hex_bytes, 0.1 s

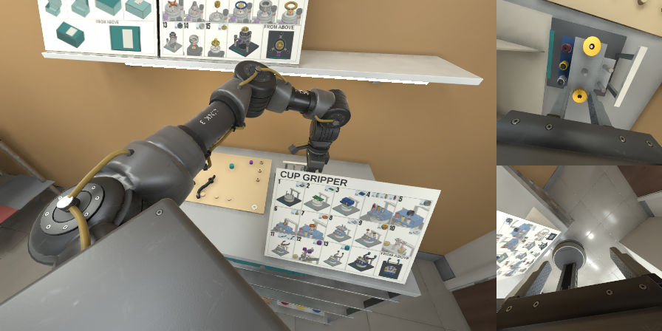R 538 261 66, 0 100 0, 72 0 -69, 110. L 234 521 484, 0 100 0, 17 0 98, 34. Base. Head 44 44. Camera 637, 0 70 72, 100 0 0

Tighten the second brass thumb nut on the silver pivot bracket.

8008008008008008000008068007FF7FF80155AAFF800800800800800
